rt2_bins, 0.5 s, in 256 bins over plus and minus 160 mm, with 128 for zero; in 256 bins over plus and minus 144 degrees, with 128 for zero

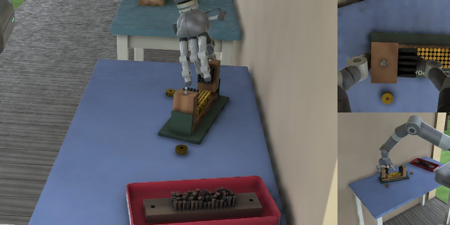R 711 166 124, 33 -20 -92, -47 -88 2, 59, tips 0 -42 176, 30 94 176, 0 40 178, -30 95 176. Camera 414 -1291 729, 11 88 -46, 99 -11 4

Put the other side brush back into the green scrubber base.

0 128 128 118 128 128 128 178 128 111 132 128 128 128 128 154 135 128 128 128
